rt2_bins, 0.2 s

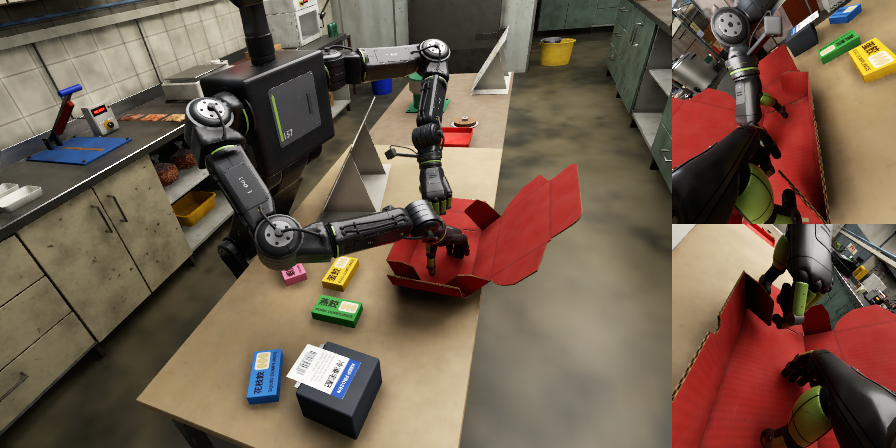R 478 23 797, 1 1 -100, 13 99 1, 73, tips 15 3 124, 20 91 125, 4 91 125, -13 92 122, -28 93 108. L 396 123 838, 2 -2 -100, -59 81 -3, 27, tips 16 -18 106, 16 -76 107, 6 -43 75, -10 -40 66, -22 -39 59. Base. Camera 782 -686 1455, -55 62 -56, 80 59 -14

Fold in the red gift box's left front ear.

0 128 128 128 128 128 128 70 128 128 128 128 128 128 128 128 128 128 128 128 128 128 128 122 118 129 128 129 107 185 128 128 128 128 128 128 128 128 128 128 128 128 128 128 128 128 128 128
